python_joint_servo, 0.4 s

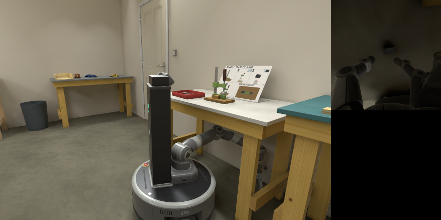R joints -31 78 -54 64 -95 -92 -72, 693 64 69, -22 3 -97, -21 -98 2, 50, tips 0 -42 176, 30 122 158, 0 31 177, -30 124 157. Torso joints 49. Base. Camera -256 -1113 1043, 17 95 -25, 98 -18 -1
arm.servo_j([-0.535, 1.369, -0.949, 1.117, -1.650, -1.612, -1.258])
arm.gripper.move(0.050)
arm.move_thumb(0.000, -0.042, 0.176)
arm.move_index(0.030, 0.122, 0.158)
arm.move_middle(0.000, 0.031, 0.177)
arm.move_ring(-0.030, 0.124, 0.157)
torso.move(0.049)
base.move(0.000, 0.000, 0.000)

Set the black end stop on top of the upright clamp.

arm.servo_j([-0.500, 1.436, -0.957, 0.989, -1.691, -1.640, -1.375])
arm.gripper.move(0.052)
arm.move_thumb(0.000, -0.039, 0.176)
arm.move_index(0.030, 0.124, 0.158)
arm.move_middle(0.000, 0.036, 0.178)
arm.move_ring(-0.030, 0.126, 0.156)
